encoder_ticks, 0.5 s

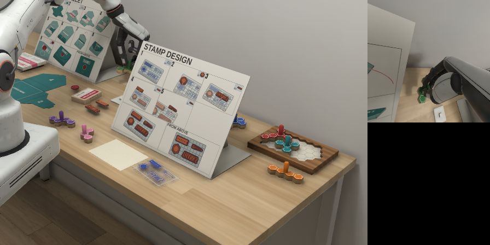R joints -5 63 46 -48 73 56, 852 -5 96, -9 14 -99, 49 -85 -17, 5, tips 21 52 176, 33 78 178, 9 79 178, -14 58 86, -30 57 79. Torso joints 595. Base. Camera -855 -790 802, 84 28 -46, 32 -95 2
1994,2759,2576,1497,2882,2680,5,21,52,176,33,78,178,9,79,178,-14,58,86,-30,57,79,595,0,0,2048

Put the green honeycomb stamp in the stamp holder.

1979,2655,2696,1495,2871,2707,1,22,55,176,33,77,178,9,79,177,-14,58,86,-30,57,79,595,0,0,2048
